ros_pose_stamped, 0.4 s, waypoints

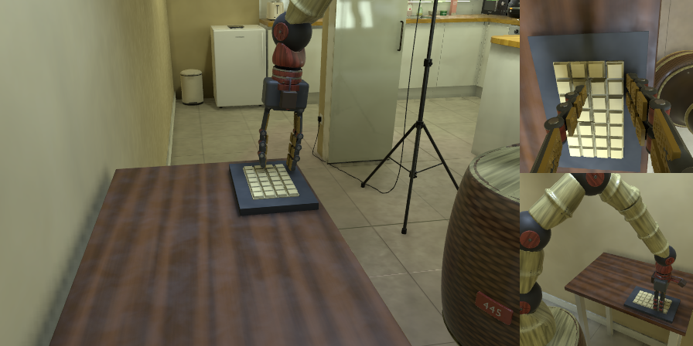R 296 -490 52, 9 -4 -99, -92 39 -10, 52. Camera 825 298 414, -48 -79 -39, -85 52 -1
pose: {position: {x: 0.2959, y: -0.4903, z: 0.0518}, orientation: {x: -0.552, y: 0.832, z: -0.042, w: 0.028}}
gripper: {position: 0.0523}

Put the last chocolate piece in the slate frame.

pose: {position: {x: 0.2899, y: -0.4793, z: 0.1209}, orientation: {x: -0.543, y: 0.826, z: -0.152, w: 0.002}}
gripper: {position: 0.0832}
